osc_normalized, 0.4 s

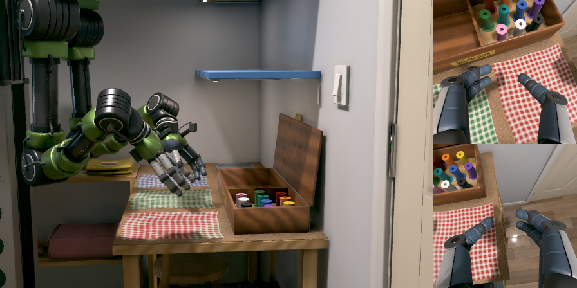R 394 -359 145, 61 -4 -79, -8 -100 -1, 38, tips 0 -29 146, 12 27 146, -12 27 147. L 435 -86 112, 53 -24 -81, -41 -91 0, 45, tips 0 31 146, 12 -30 147, -12 -31 147. Base. Camera 383 -1587 410, 7 99 -14, 100 -8 -1

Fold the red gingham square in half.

[-0.002, 0.002, 0.002, 0.000, 0.000, 0.000, 0.39, 0.000, 0.000, 0.000, 0.000, 0.000, 0.000, 0.000, 0.000, 0.000, -0.007, 0.005, -0.003, -0.002, -0.003, -0.004, 0.28, 0.000, 0.000, 0.000, 0.000, 0.000, 0.000, 0.000, 0.000, 0.000, 0.000, 0.000, 0.000]
